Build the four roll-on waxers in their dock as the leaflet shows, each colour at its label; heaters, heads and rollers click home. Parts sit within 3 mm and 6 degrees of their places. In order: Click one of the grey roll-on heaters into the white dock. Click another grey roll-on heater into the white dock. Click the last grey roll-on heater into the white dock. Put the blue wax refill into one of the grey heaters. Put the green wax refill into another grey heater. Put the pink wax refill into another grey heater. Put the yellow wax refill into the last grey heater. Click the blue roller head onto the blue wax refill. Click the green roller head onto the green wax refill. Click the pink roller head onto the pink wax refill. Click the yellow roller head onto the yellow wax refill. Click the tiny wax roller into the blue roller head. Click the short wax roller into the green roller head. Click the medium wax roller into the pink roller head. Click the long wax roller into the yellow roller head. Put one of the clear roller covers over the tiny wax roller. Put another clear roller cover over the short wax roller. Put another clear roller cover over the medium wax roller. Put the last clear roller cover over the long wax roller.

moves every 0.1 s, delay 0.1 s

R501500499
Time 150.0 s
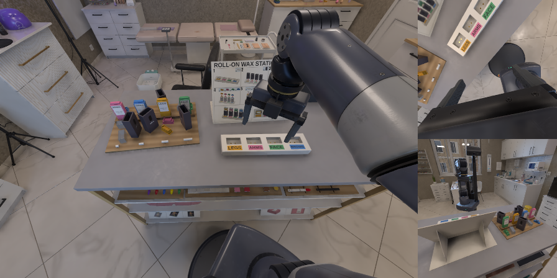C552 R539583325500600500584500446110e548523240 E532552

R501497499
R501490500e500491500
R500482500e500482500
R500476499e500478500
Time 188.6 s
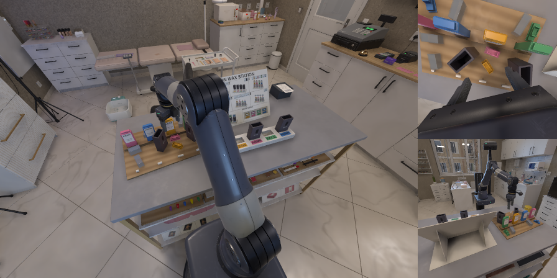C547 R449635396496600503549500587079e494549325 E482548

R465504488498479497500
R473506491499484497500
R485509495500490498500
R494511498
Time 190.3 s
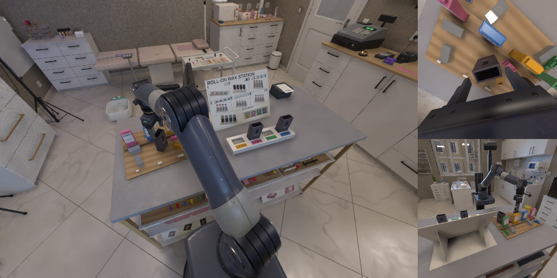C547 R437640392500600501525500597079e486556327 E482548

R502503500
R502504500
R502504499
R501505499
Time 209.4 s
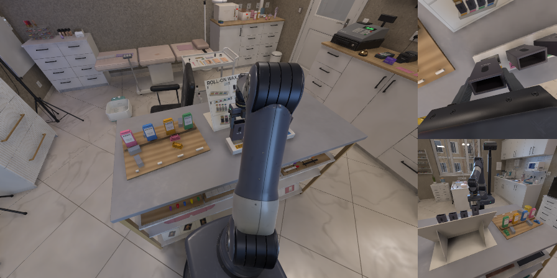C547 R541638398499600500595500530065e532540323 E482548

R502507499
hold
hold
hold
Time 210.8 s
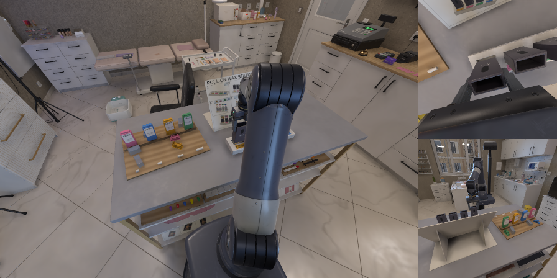C547 R542641398500600500595500532065e533541324 E482548

R500504501500500499500
R500505500
R500505500
R500504499
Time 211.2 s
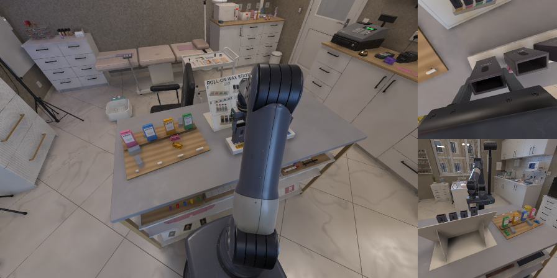C547 R541643398501600500595499532065e533542325 E482548

R500504499
R500505499
R500505499
R500505499
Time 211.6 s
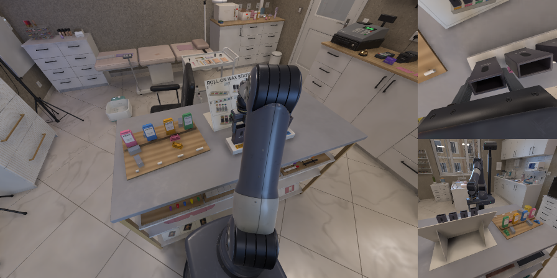C547 R541645398501600500595499532065e533543326 E482548

R500505499
R500505499
R501504499
R501504499
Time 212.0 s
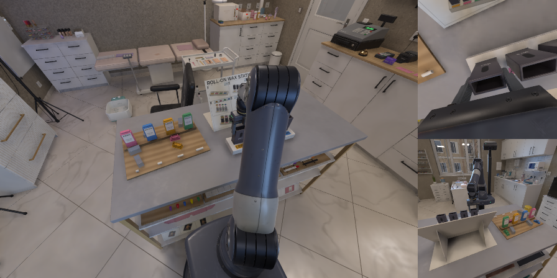C547 R541648398501600500595499532065e533543327 E482548

R500505499
R500506499
R500508499
R500510499
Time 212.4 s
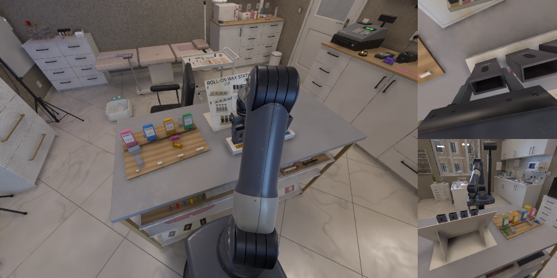C547 R541649399501600500595499532065e533544328 E482548

R500511499
hold
R500508499
R500505499
R500503499
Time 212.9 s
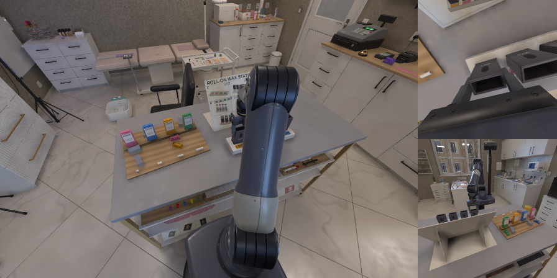C547 R541649399501600500595499532065e533544328 E482548

R500500499
R500499499
hold
hold
R500499499500500500513
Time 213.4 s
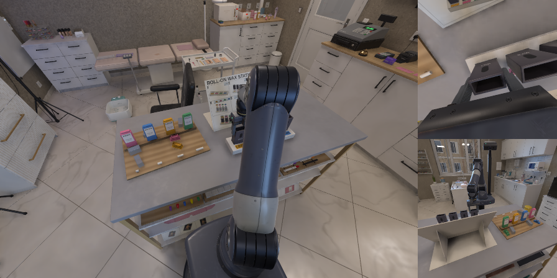C547 R541649398501600500595499532065e533544327 E482548

hold
hold
hold
hold
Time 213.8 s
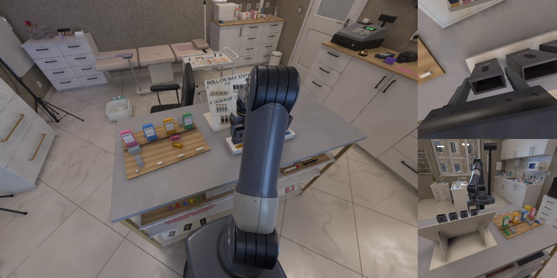C547 R541649398501600500595499532078e533544327 E482548

hold
R501488499
R500474499
R495459499501499500500
R486453499502499501500
R468456501504499501500
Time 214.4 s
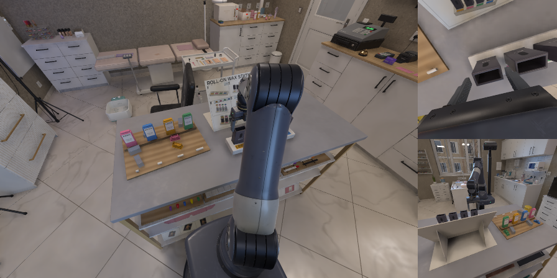C547 R540636399501600501594499533078e531539321 E482548

R451467503505499502500
R440482504506499503500
R435493504507499503500
R433502504507498503500
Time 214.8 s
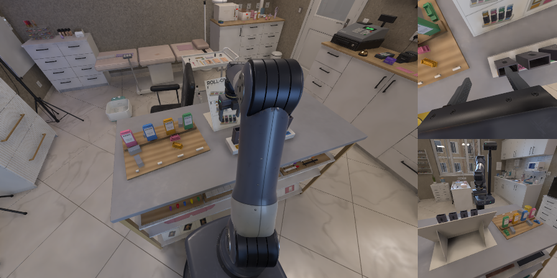C547 R514624401497599511594499534078e523536315 E482548

R434506504507498503500
R434507504507499504500
R434507503508499504500
R433507503508498504500
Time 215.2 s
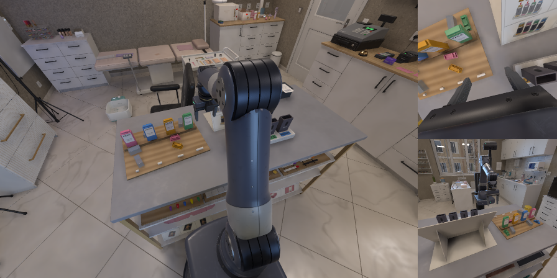C547 R489626403493598519593499536078e513537315 E482548

R434506503507498504500
R434505504507498504500
R433505504508498503500
R434505503507498503500
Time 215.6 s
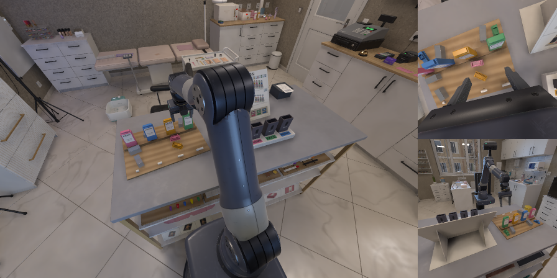C547 R460629404488595530592499538078e501541318 E482548

R436504502507499504500
R439504502507499504500
R446505502506498503500
R456506502505499503500
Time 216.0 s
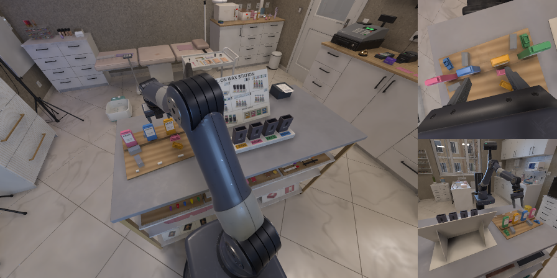C547 R433631406484591539592499540078e489548320 E482548

R466507501504499503500
R480510500
R492511500
R499507499501500501500
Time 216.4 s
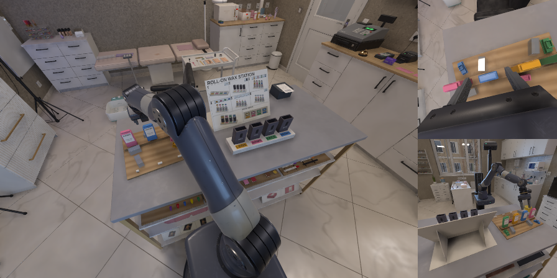C547 R420636406481589542591500541078e483553322 E482548

hold
hold
hold
hold
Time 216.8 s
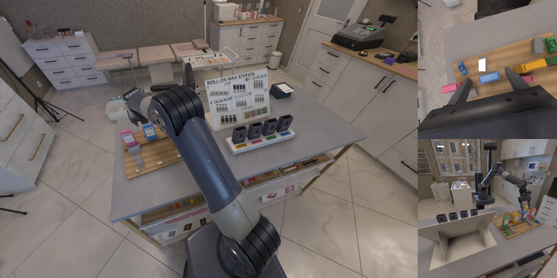C547 R420637406481588543591500541078e483553322 E482548

hold
R502498500
R503498500
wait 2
R501499499
hold
R501503499500499499489
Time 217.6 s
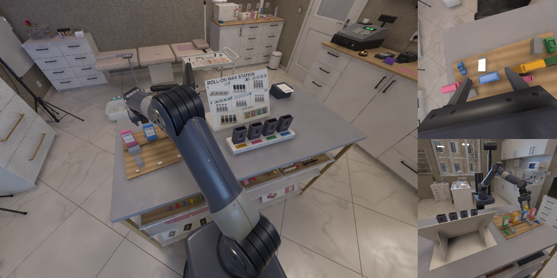C547 R420637406481588543591500541078e484553322 E482548

R500509499
R500515500
R501518500
R501517499
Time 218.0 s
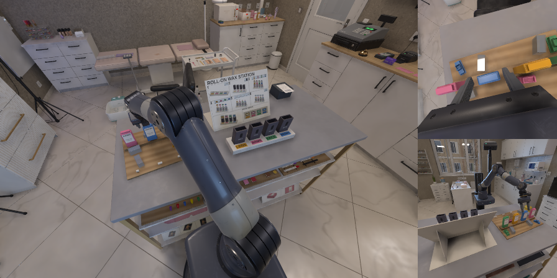C547 R420643407481588543591499542067e482555323 E482548

R501513499
R502507499
hold
hold
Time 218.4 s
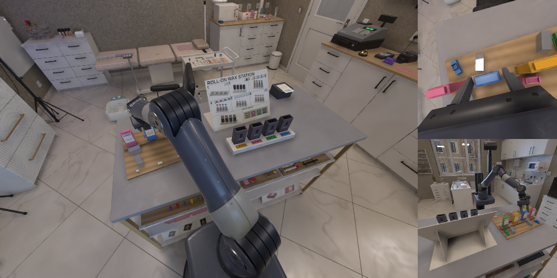C547 R420647406481588543591499542067e481556324 E482548

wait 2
R501499499500500500460
R501499499500500500460
R501499500500500500460
R501499500500500500460
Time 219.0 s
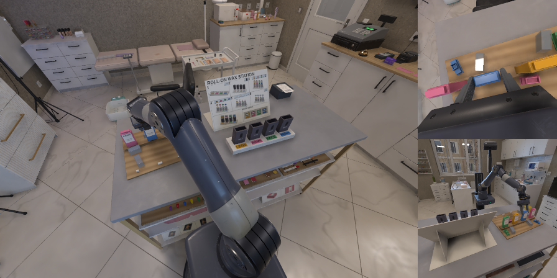C547 R420647406481589542591499542053e481557324 E482548

R501499500500500500490
R501499499500500500490
R501499499500500500490
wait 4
R502487499
R503474498
